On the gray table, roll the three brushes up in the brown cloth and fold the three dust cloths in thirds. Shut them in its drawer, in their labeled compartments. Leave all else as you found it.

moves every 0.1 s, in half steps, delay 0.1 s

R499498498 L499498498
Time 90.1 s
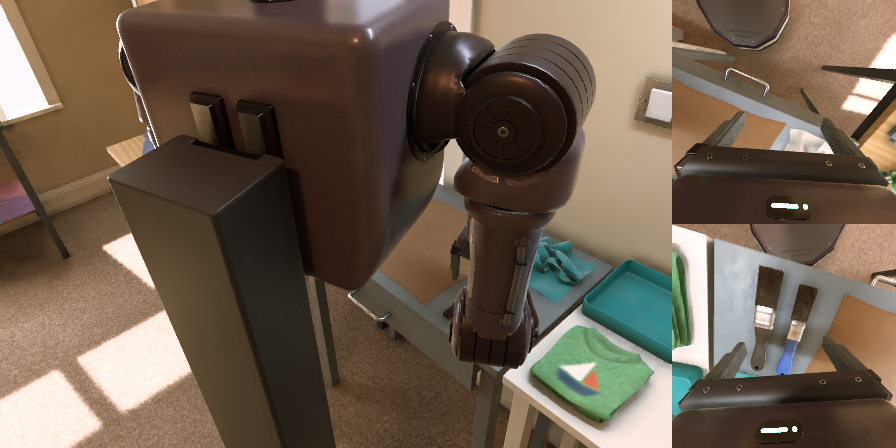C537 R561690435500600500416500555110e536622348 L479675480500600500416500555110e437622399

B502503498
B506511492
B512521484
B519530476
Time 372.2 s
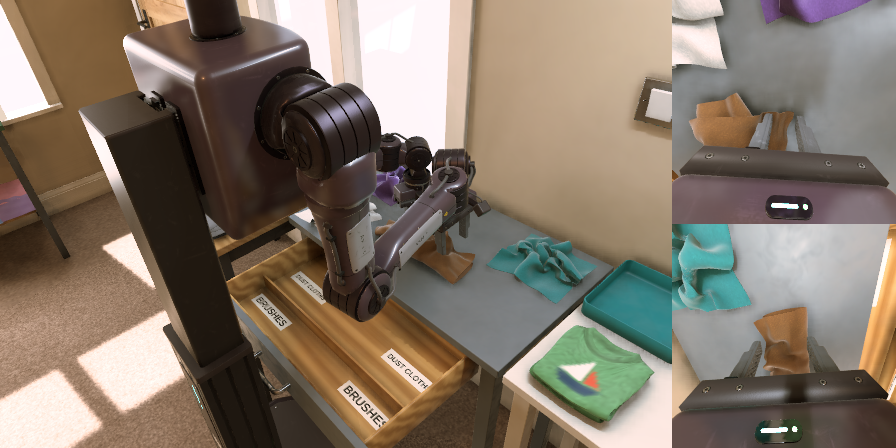C537 R551685466507600506421509440065e494642392 L537704513499600500596501529031e452636487

L498500499501500498497
hold
hold
L497502500500500500508
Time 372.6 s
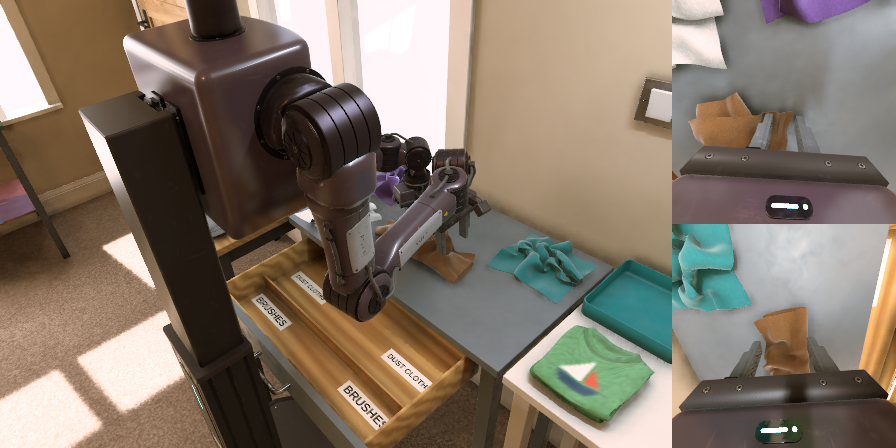C537 R551685466507600505421509440065e494642392 L537704513500600500596500529028e452636487

L497500500500500500497
L498502499
hold
L498504499500500500508
L498504499500500500497
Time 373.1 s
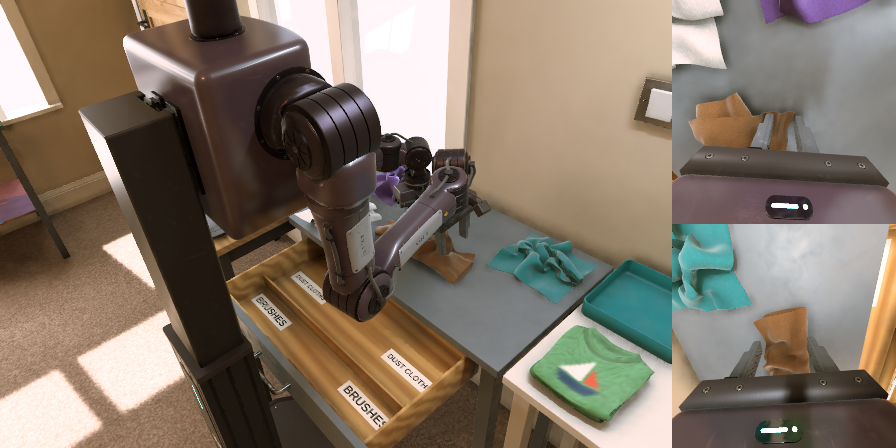C537 R551685466507600506421509440065e494642392 L537704513500600500596500529026e452636487

hold
L498502499
hold
L497504500500500497497
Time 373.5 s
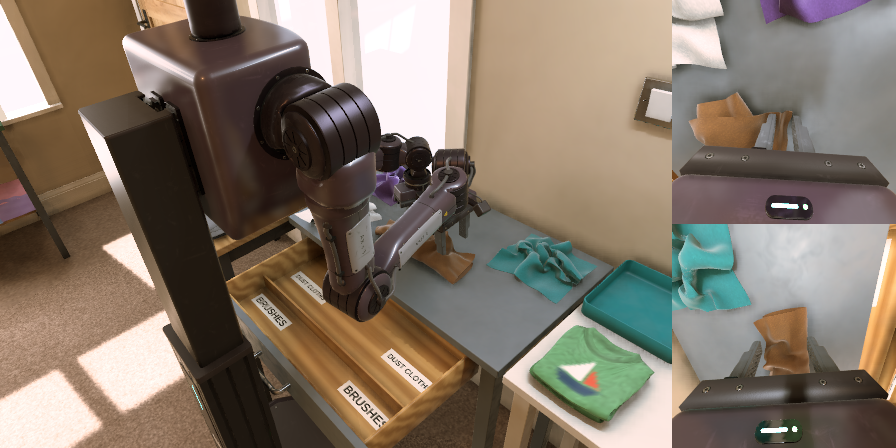C537 R551685466507600506421509440065e494642392 L537704513499600500596501529023e452635487

hold
L498502499500500500497
hold
L498504499500500500497
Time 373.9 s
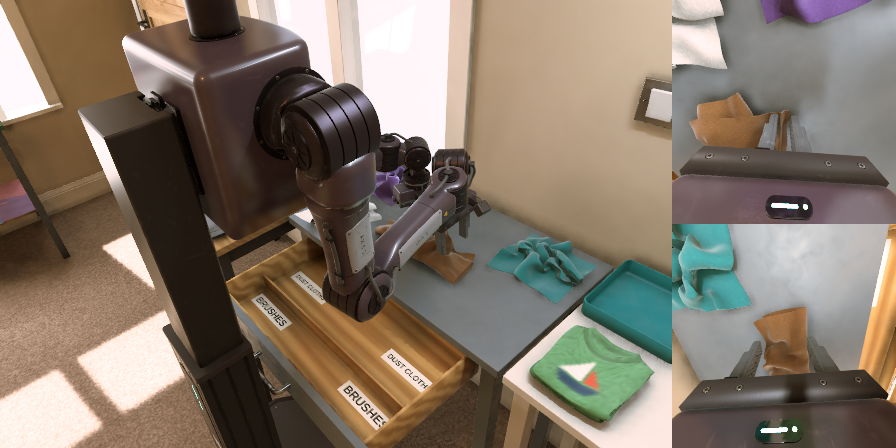C537 R551685465507600506421509440065e494642392 L537704513500600500596500529017e452636487

hold
L498504499501500498497
hold
L497502500500500500497
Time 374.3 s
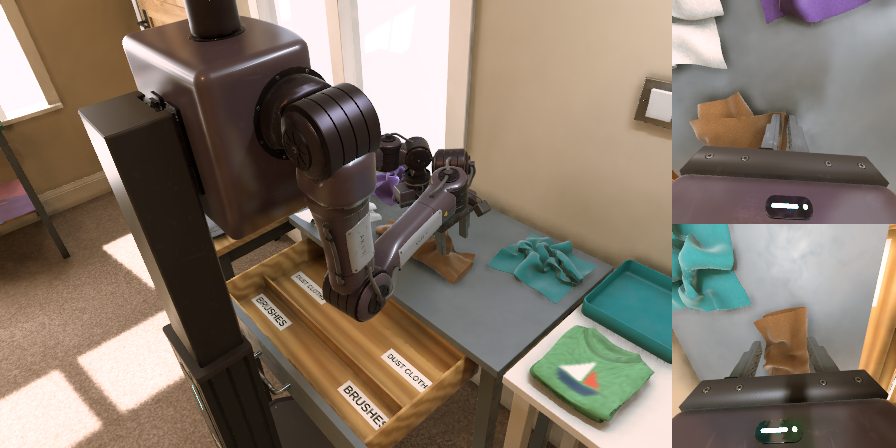C537 R551685466507600506421509440065e494642392 L537704513500600500596500529012e452636487

hold
L498504499
hold
hold
hold
